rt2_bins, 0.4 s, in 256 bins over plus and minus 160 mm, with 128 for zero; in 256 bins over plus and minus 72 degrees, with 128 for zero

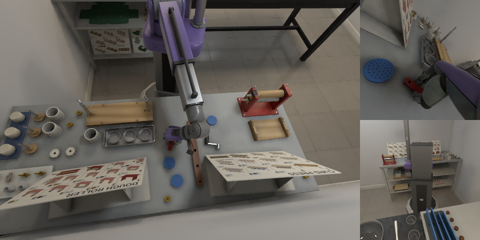R 636 142 875, 0 0 -100, -7 -100 0, 18, tips 15 29 122, 24 62 123, 6 61 123, -9 31 78, -18 32 70. Base. Camera 905 173 1705, -44 -1 -90, -16 99 7

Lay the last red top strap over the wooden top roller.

0 128 128 128 128 128 128 253 129 135 125 127 124 127 128 125 127 128 127 124 129 127 123 128 128 128
